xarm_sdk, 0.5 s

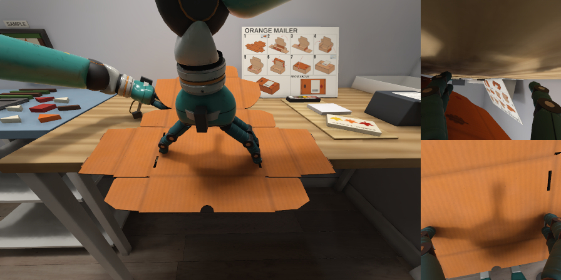R 439 -1 810, 24 -6 -97, -12 -99 4, 126, tips 0 -96 131, 12 90 136, -12 90 136. L 683 99 829, 34 -83 -45, 92 38 0, 126, tips 0 75 145, 12 -74 147, -12 -74 147. Base. Head 0 32. Camera 192 -1 997, 85 0 -53, 0 -100 0
right.set_servo_cartesian([438.8, -0.6, 810.3, 177.8, -14.0, -6.4])
right.set_gripper_position(850)
right.move_thumb(0.0, -95.9, 131.1)
right.move_index(11.5, 89.7, 135.6)
right.move_middle(-11.5, 90.2, 135.9)
left.set_servo_cartesian([682.6, 98.8, 828.8, 179.5, 63.5, 111.9])
left.set_gripper_position(850)
left.move_thumb(0.0, 75.1, 145.4)
left.move_index(11.5, -74.0, 146.6)
left.move_middle(-11.5, -73.9, 146.6)
base.move(0.0, 0.0, 0.0)
head.move(0.0, 31.9)

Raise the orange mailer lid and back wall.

right.set_servo_cartesian([460.4, -1.5, 800.0, 175.8, -22.5, 5.1])
right.move_thumb(0.0, -90.2, 135.7)
right.move_index(11.5, 91.7, 134.6)
right.move_middle(-11.5, 92.2, 134.8)
left.set_servo_cartesian([683.6, 98.7, 828.5, 180.2, 63.1, 112.5])
left.move_middle(-11.5, -74.0, 146.6)
base.move(0.0, -0.1, 0.0)
